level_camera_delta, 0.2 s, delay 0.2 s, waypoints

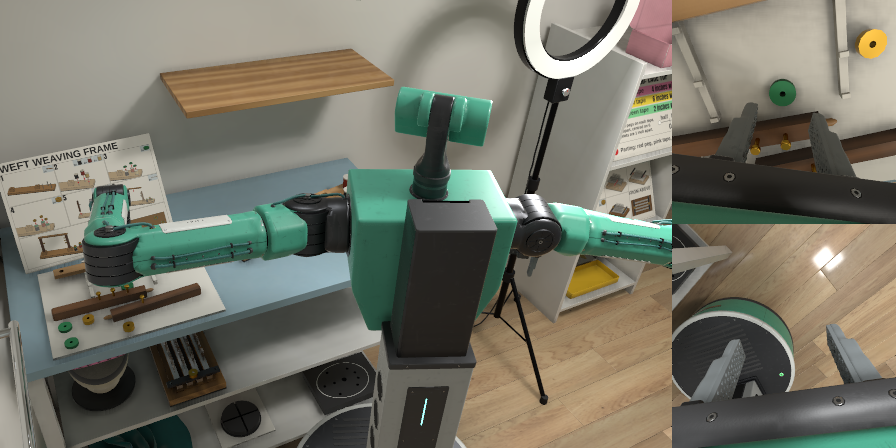R 580 1144 1413, 0 100 0, 100 0 -9, 76. L -496 1069 1270, 0 100 1, 100 0 8, 48. Base. Camera 1151, 3 58 81, 100 -5 0

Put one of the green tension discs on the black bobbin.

R500500500500501500500 L499535501500501500499 B500499500
